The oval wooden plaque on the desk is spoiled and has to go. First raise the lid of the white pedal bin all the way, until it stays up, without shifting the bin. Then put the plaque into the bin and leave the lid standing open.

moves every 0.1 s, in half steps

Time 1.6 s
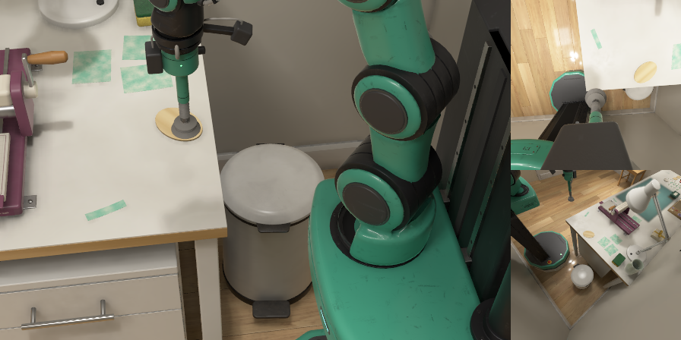C548 R478736477500600501487499599040e534629435

hold
R508510509501504502500
R525526522503510505500
R539544536506518508500
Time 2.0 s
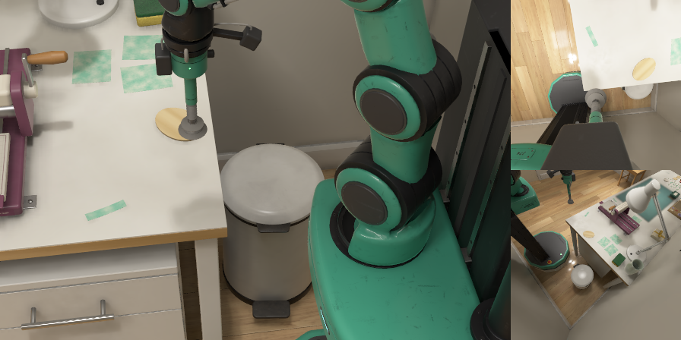C548 R481740480497600502492498600040e534629435

R551556547507524510500
R556564551508526509500
R555568552510528508500
R554572551513528508500
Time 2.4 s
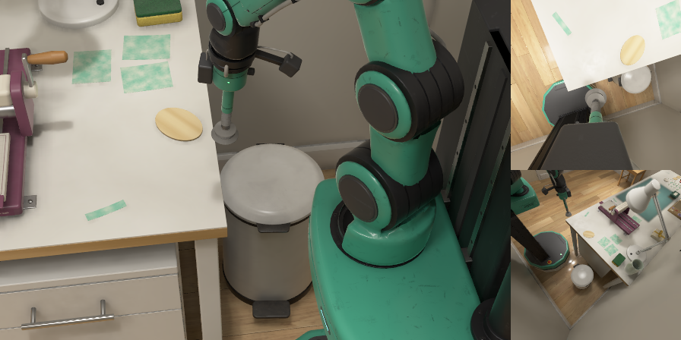C548 R493754492491599509513492599040e535631440

R551574550513528508500
R547576548512530507500
R543580546512530507500
R540584545513528508500
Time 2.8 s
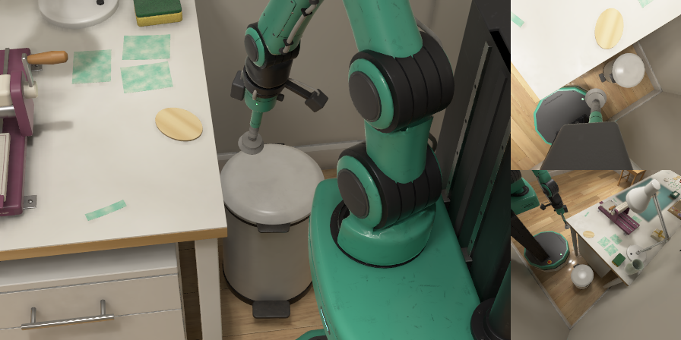C548 R503769501489598518532487594040e532636451

R536586543513530508500
R534588542513530508500
R531592539514530510500
R528592537512528511500
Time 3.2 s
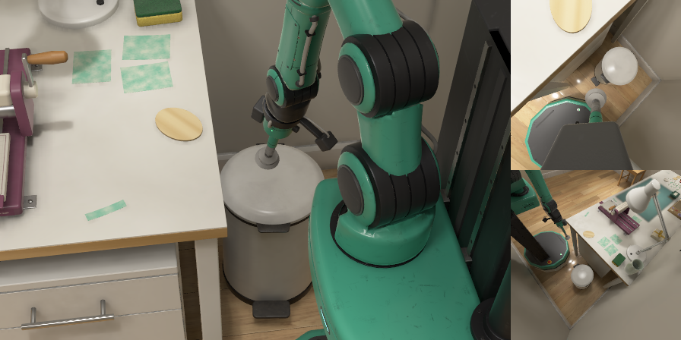C548 R510789510487595529553482583040e528648467

R522594533512530511500
R517596532513530513500
R513600530512528514500
R508600526512526514500
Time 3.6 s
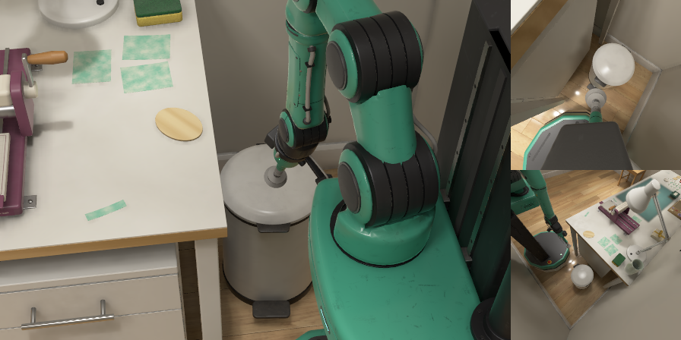C548 R514813518486591540574483565040e526669483

R503600522510526515500
R501598519510526515500
R499598520510524515500
R498600518508524516500
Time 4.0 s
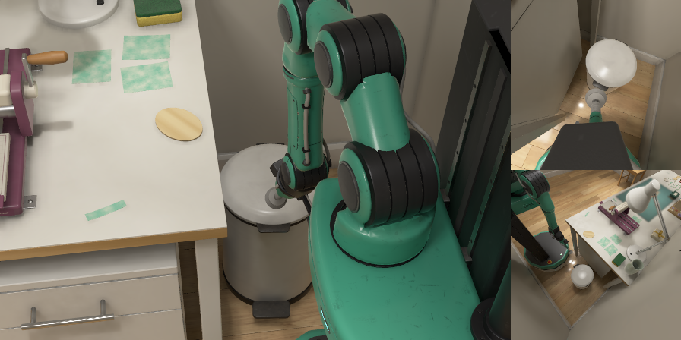C548 R515835523484586549586488549040e525694491

R498602518507524517500
R498598518507522517500
R497596517507522517500
R497582514506518513500
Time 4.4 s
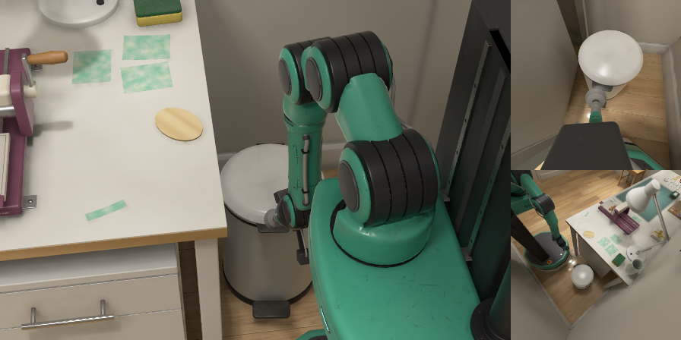C548 R515857526482582555594498533040e526719491

R498558511504514509500
R499534506502508506500
R498512501
hold
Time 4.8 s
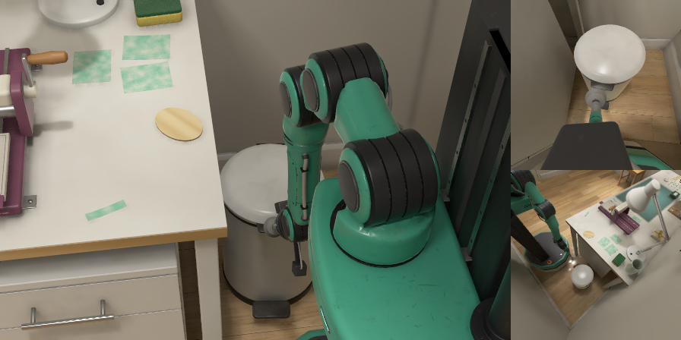C548 R514863528482580557596501528040e526729489

R500498500
hold
R500504500
R500516500e500518500
R499530498e500532500
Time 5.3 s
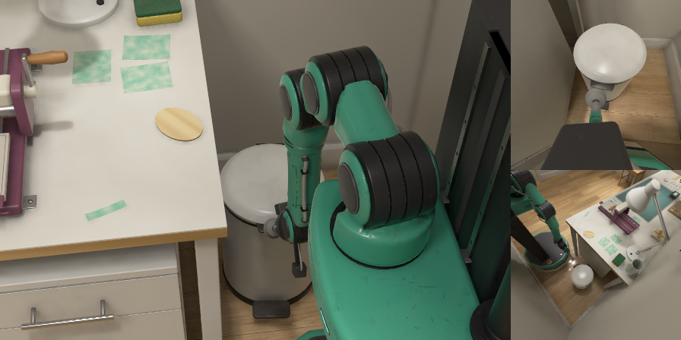C548 R514866528482580557596501528040e526731489

R501542497e501544497
R500546500e501548497
R499548498e500550500
R500544500e500548500
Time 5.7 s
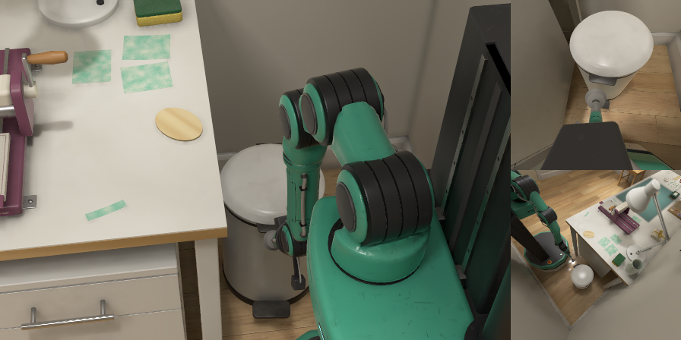C548 R514877528482580557596501528040e526741489

R500538500e500540500
R500536500e500538500
R500536500e500538500
R500536500e500538500
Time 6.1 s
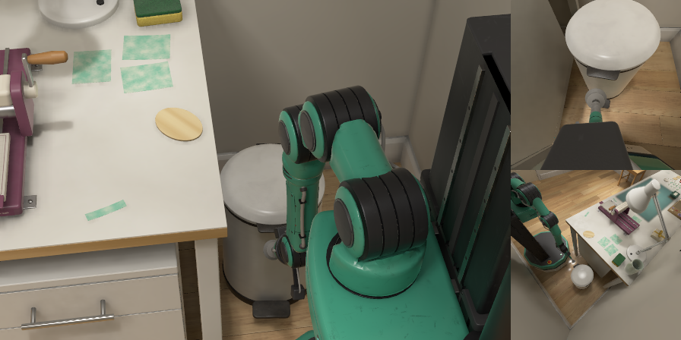C548 R515885528482580557596501528040e526750489

R500534500e500536500
R500526500e499530503
R498514501e499518506
hold
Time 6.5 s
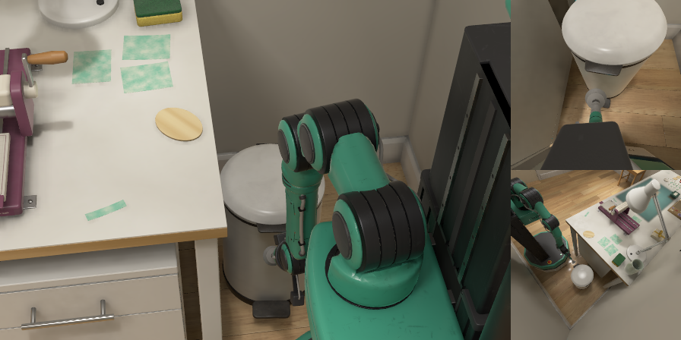C548 R514890528482580557596501528040e526756489

hold
R501500497
Re500504500
hold
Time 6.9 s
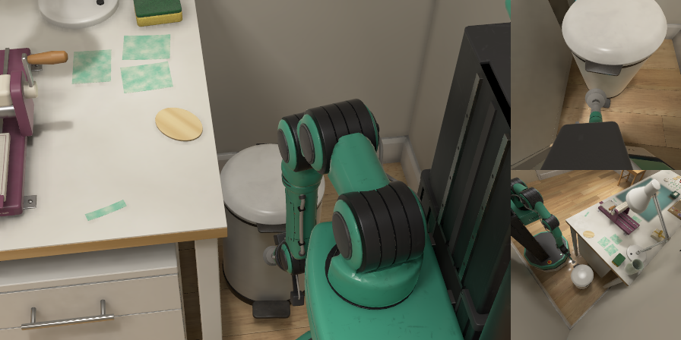C548 R514890528482580557596501528040e526756489

hold
R499508520
R498516540502502499500
R498510547
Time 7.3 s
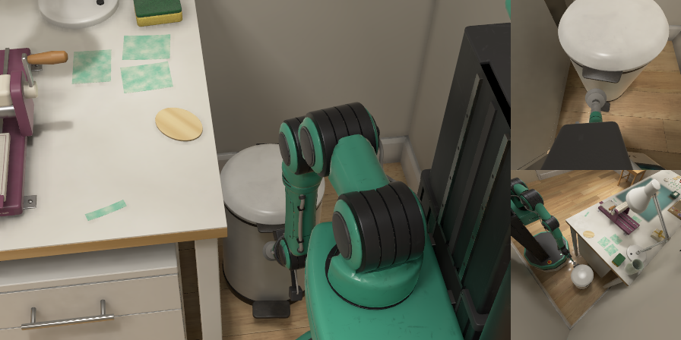C548 R514892533483580558596501527040e527758490

R498500540
R499480527
R500462510
R501444504
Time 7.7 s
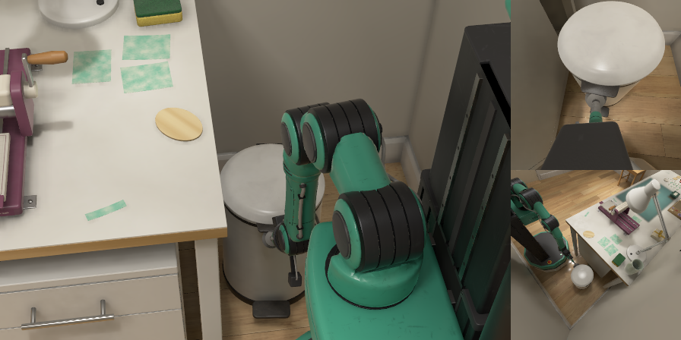C548 R514887538483580558596500528040e527754492

R499434506
R498416516500502500500
R498404526
R499400537502502499500
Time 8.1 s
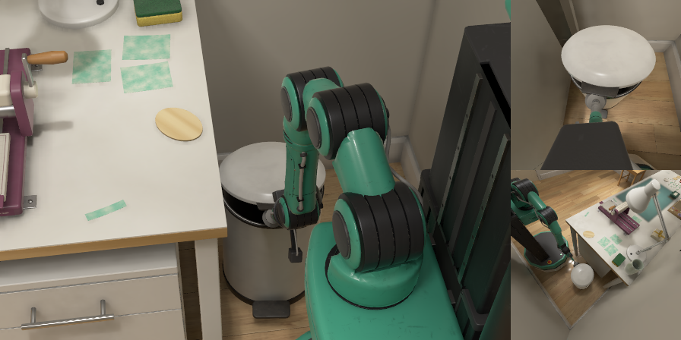C548 R514868542484580558596500527040e527737494

R499402542
R499404552500504500500
R498412557
R496416565501504502500
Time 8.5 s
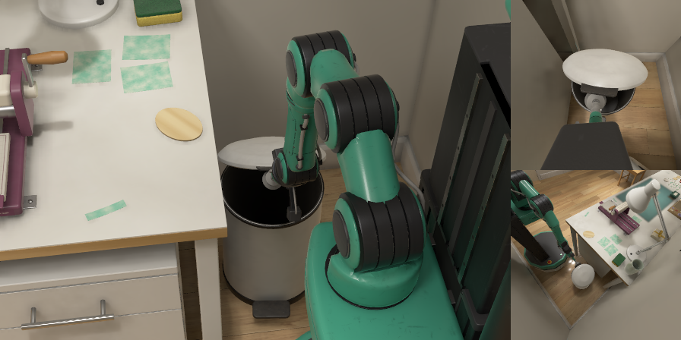C548 R514848553485580558597500524040e528718494

R496420573
R498428579500502500500
R499436583500504500500
R497442589500504500500
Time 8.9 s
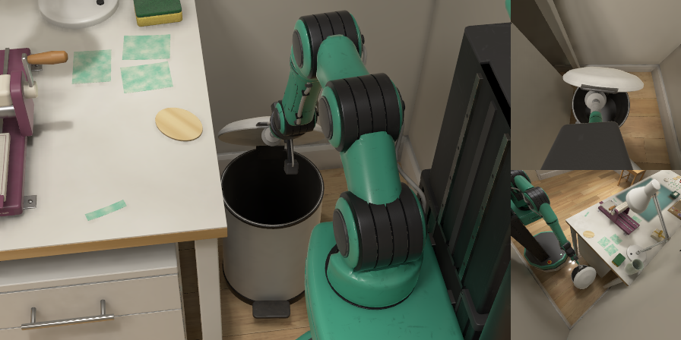C548 R514833570486580559598500522040e530709494

R497452592500504500500
R496460594
R497470592500502500500
R499478580
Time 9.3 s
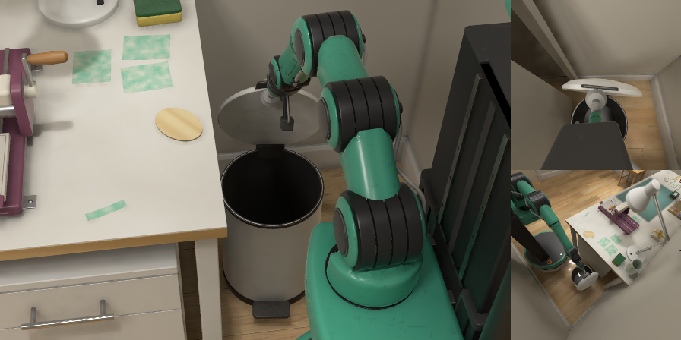C548 R513825591488580559598500520040e531711497

R499486566500502500500
R498492554501502502500
R499496544
R499498534
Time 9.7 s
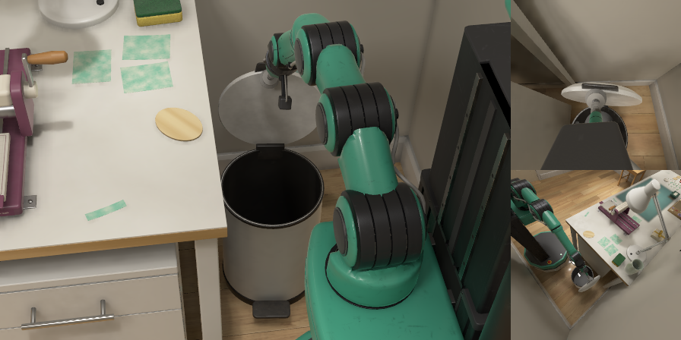C548 R513824602488580559598501519040e532719501

R497498528
R498498516
hold
hold
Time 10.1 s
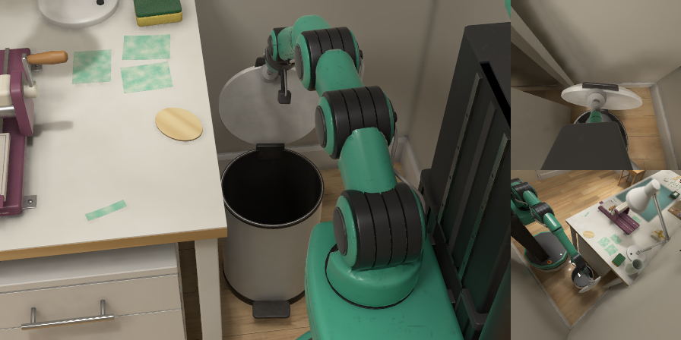C548 R513824606488580559598500519040e532723502

hold
hold
hold
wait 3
R498476482497504502500
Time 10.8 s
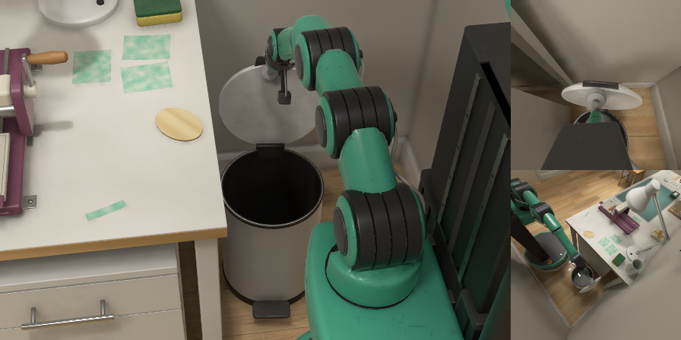C548 R513824605489580559598501518040e532723502

R498454465493508504500
R492436450490512507500
R487432434484514508500
R479428430482514510500
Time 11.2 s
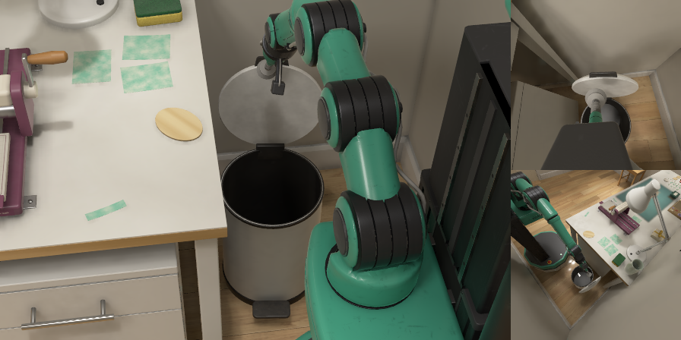C548 R511810593489584553599508509040e531706497

R474432426482514510500
R471434425481514508500
R471434425481514508500
R471434425481514508500
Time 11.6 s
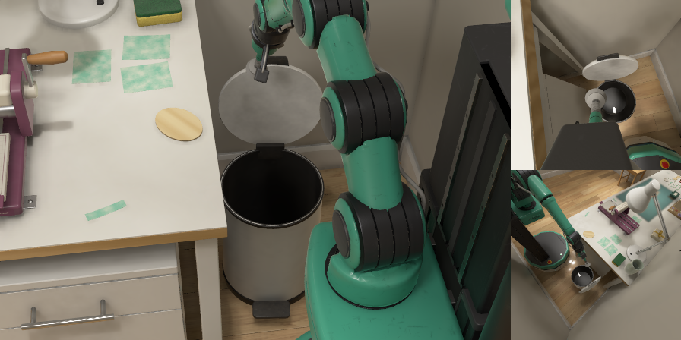C548 R505795577488589544599515496040e530688487

R469434426481516508500
R469432426483516507500
R468434425482516505500
R464436423480518506500
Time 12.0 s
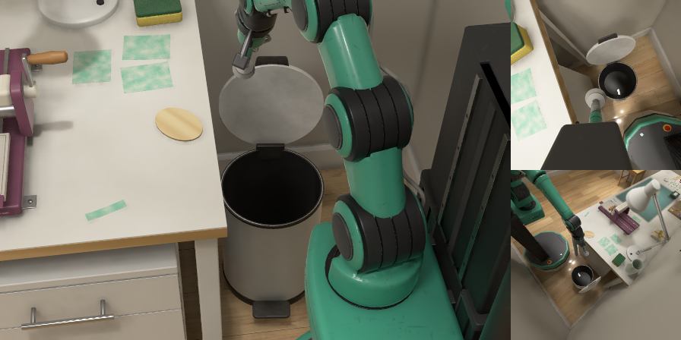C548 R498781561488593534597518482040e529676476

R460442423480518506500
R452450422481518504500
R447458422481518504500
R440468422482518502500
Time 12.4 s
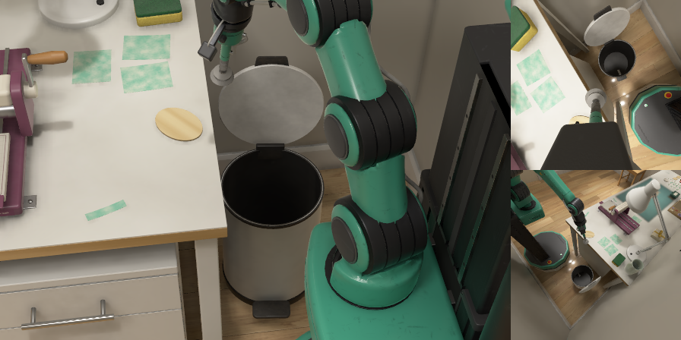C548 R488771544489597523592518466040e527668466

R433476427482518502500
R428488430484518501500
R430496436487518502500
R442502450489514502500
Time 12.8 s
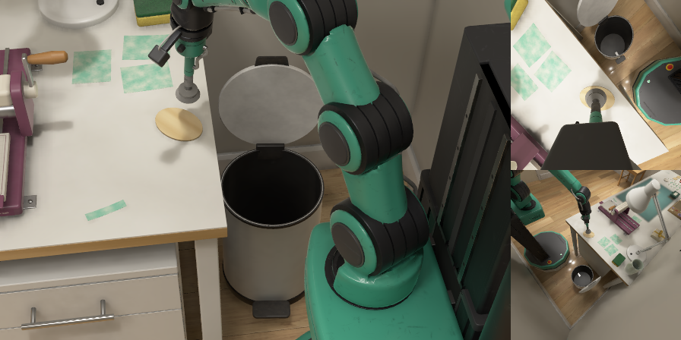C548 R474768531491598515587515453040e521667461

R459504465494508502500
R480502485496504501500
R495500496
hold
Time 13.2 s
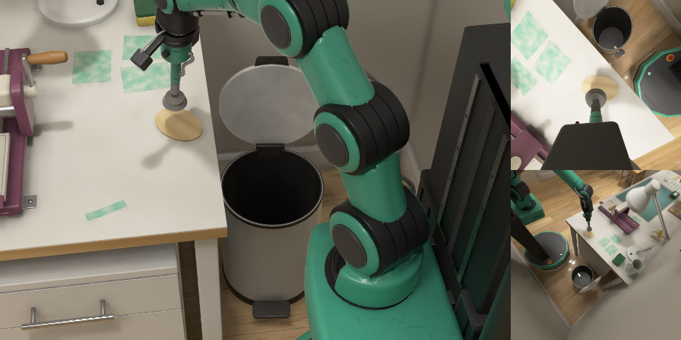C548 R468769526491599512585514449040e519668461

hold
hold
hold
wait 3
R503524501495500496500
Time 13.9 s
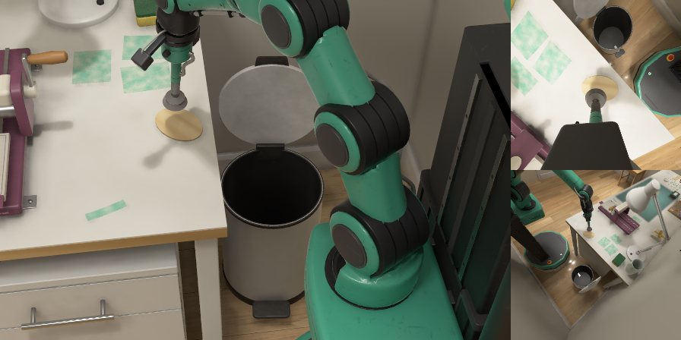C548 R469769526491599511585513449040e519668461

R503548501490500492460
R502554499489500491500
R502546499490500492500
R500538500494500495500
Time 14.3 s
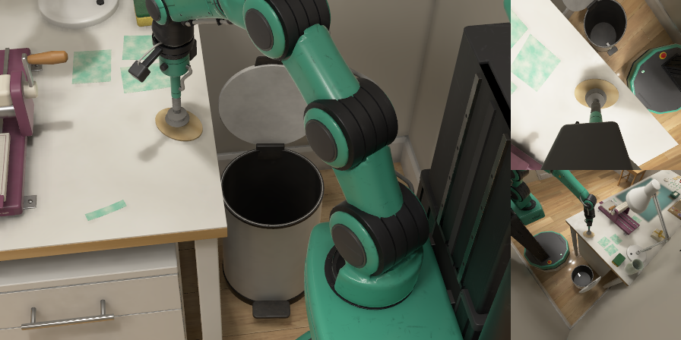C548 R469781526498600503586503448000e514675468

R502532499
R501518497
R501502497
R498488501
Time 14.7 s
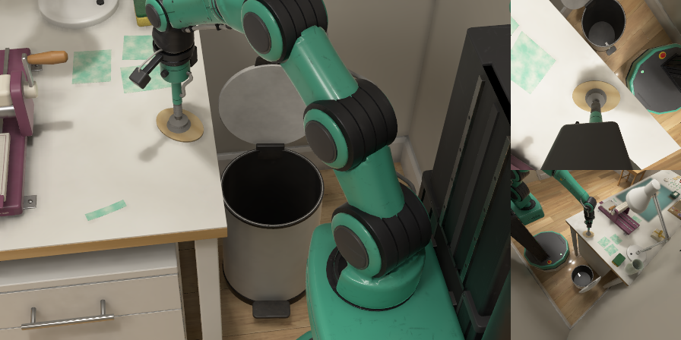C548 R469783526498600503586503448000e512677469

R498470504502500503500
R498452504507500507500
R498444501511500509500
R498452501510500508500
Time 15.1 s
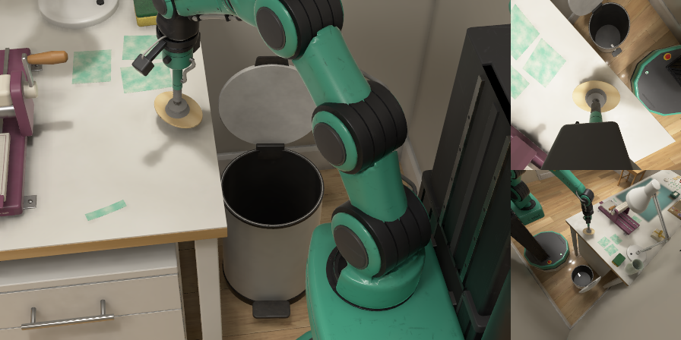C548 R469772526492599509585511449000e517671464

R498470501508500504500
R495486503
R497496502
R497500502500500500500
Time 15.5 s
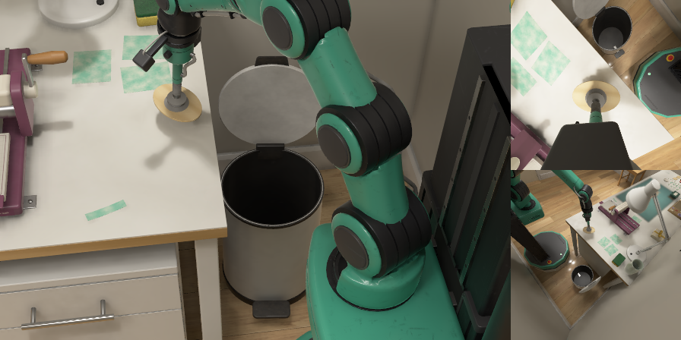C548 R469769526491599512585514449000e519669462

R498502501
hold
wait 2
R498502504
R496504505
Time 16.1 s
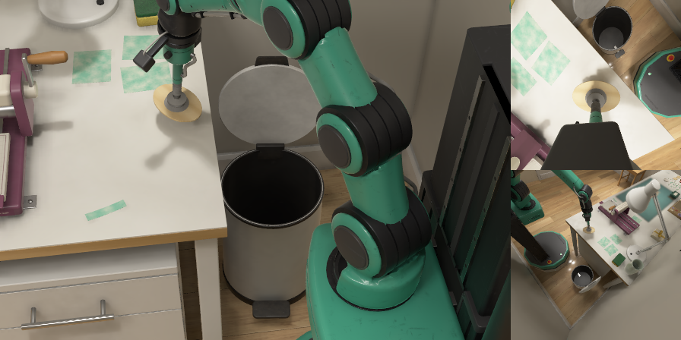C548 R469769526491599512585514449000e519669462

hold
hold
hold
R523500513500504500500
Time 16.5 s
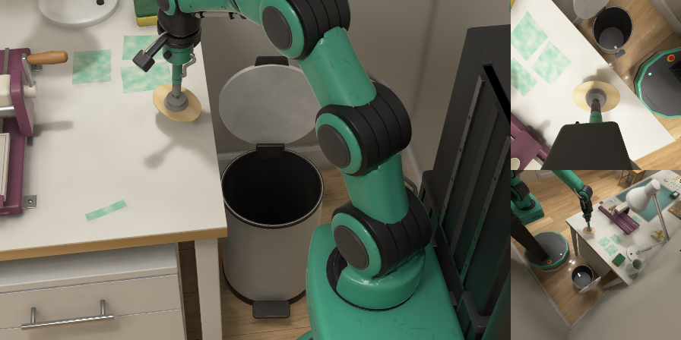C548 R469770527491599512585514449000e518669462

R551502528498508501500
R574504544497512499500
R586510552499516498500
R589520556499518498500
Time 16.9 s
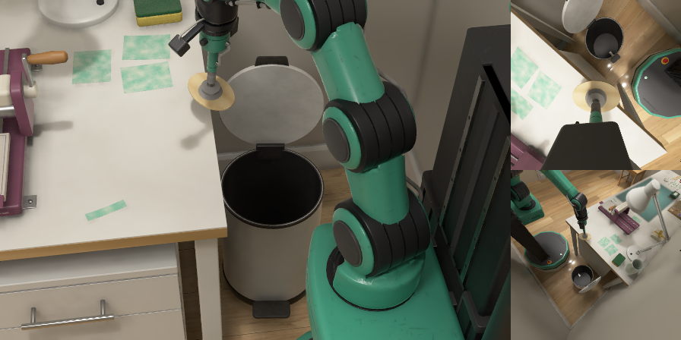C548 R487771536492599511579514440000e524669465

R587532557499520498500
R578544558499520498500
R574556559498520497500
R563568557499520498500
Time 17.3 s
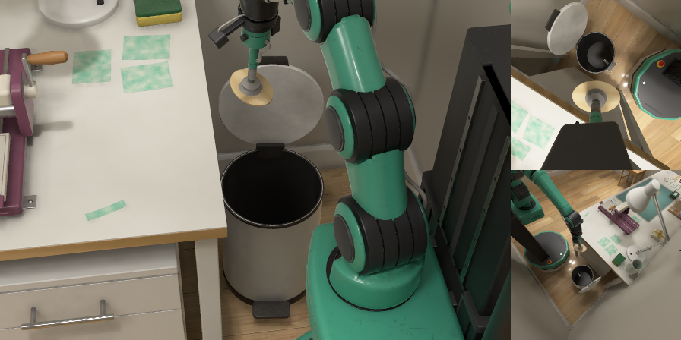C548 R504782549494599510569511429000e529674475

R550578553499520498500
R541586550499518498500
R533592548499518498500
R525598544500518500500
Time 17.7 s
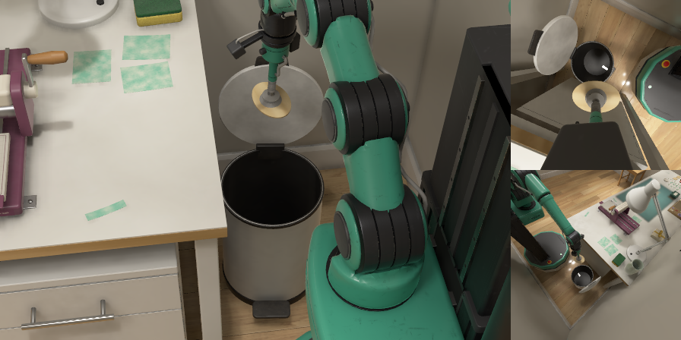C548 R513801559496600508558509419000e531688488

R518600541500518500500
R517602539500516500500
R514602539500516500500
R514602539500516500500
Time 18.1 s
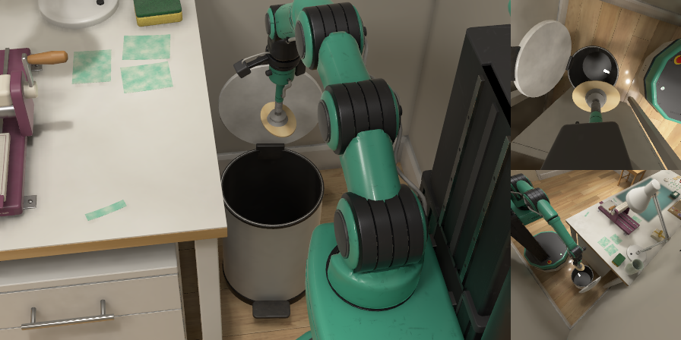C548 R517821567497600507549508413000e531708498

R513602537500516500500
R510606529502516499500
R507602522502516499500
R503582512502512499500
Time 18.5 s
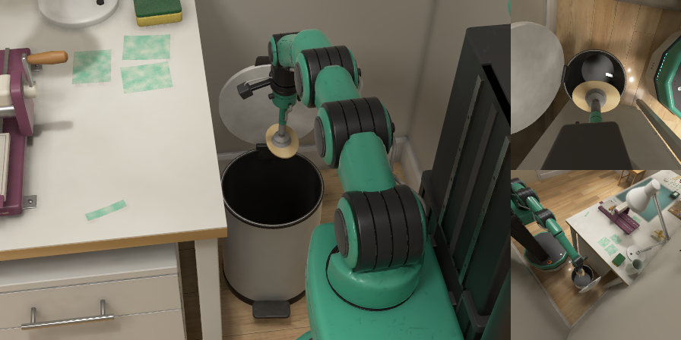C548 R520846573498600506536506407000e532733503

R500556507500508500500
R498530504
hold
R498500504
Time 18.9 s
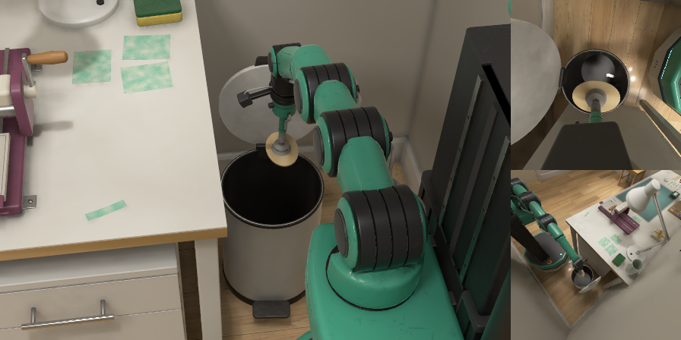C548 R520851573498600506534506406000e532742503

hold
hold
Re499492503
R498504501
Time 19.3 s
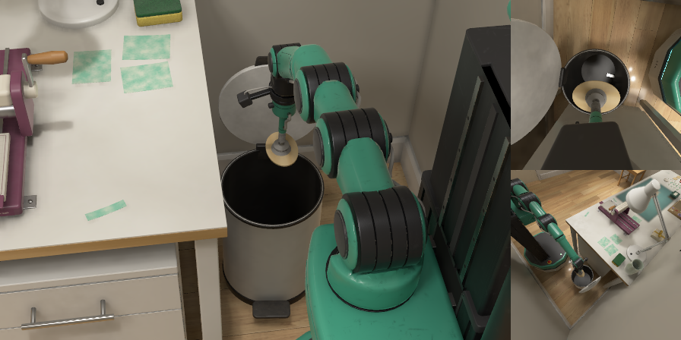C548 R520851573498600506534506406000e532742503

R500510500e498502501
R498516501e500512500
R500526500e500520500
R498530501e500524500
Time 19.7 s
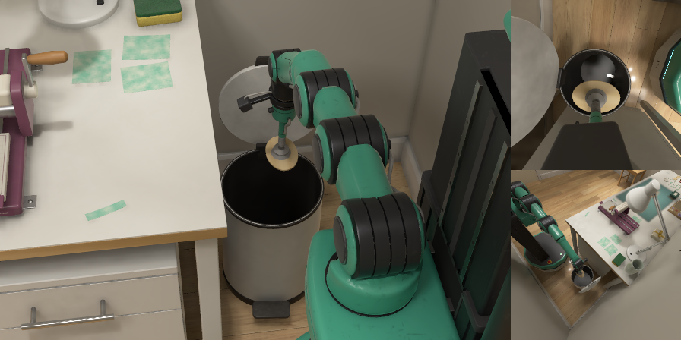C548 R520854573498600506534506406000e532745503

R498536501e500532500
R499540503e500536500
R498548501e500544500
R499552503e499548498
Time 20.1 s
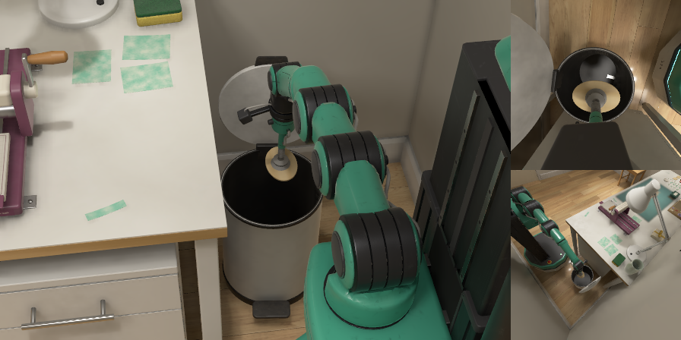C548 R520865573498600506534506406000e532754503

R498552501e499548498
R499544503e500538500
R499542503e500536500
R500544500e500538500
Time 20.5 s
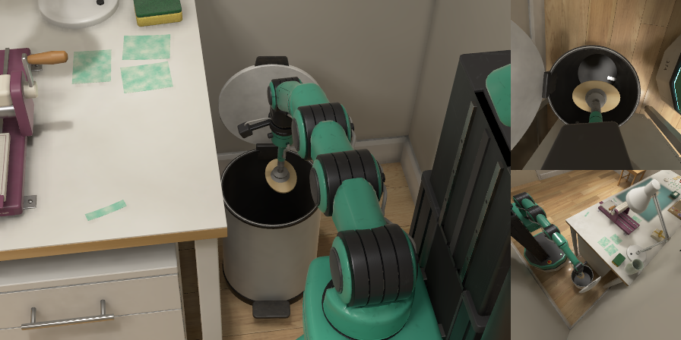C548 R520875573498600506534506406000e532764503

R498542501e499536498
R499538503e499534498
R498536501e500532500
R498534501e500528500
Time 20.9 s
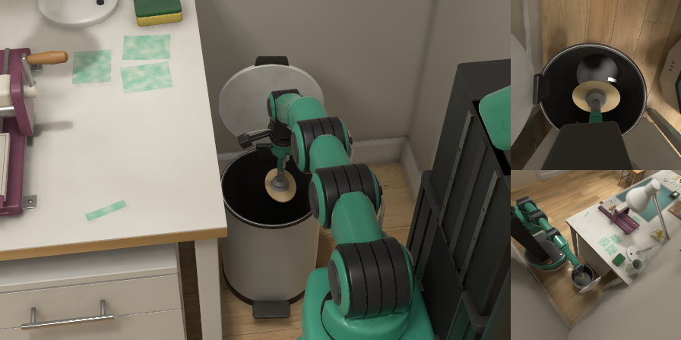C548 R520883573498600506534506406000e532773503

R498536501e500530500
R499536503e500532500
R499538503e500534500
R498542501e500538500
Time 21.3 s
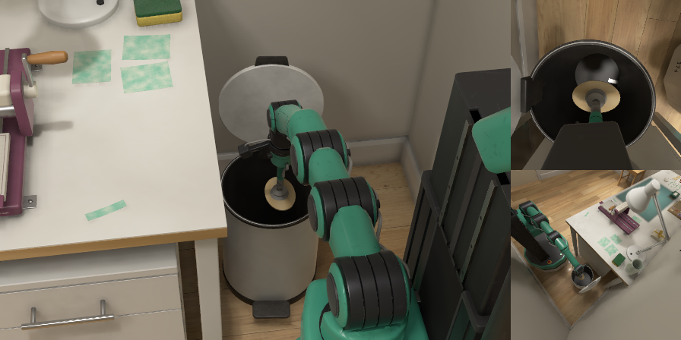C548 R520891573498600506534506406000e532781503

R498538501e499534498
R498534501e500530500
R501532502e500526500
R500534500e500528500
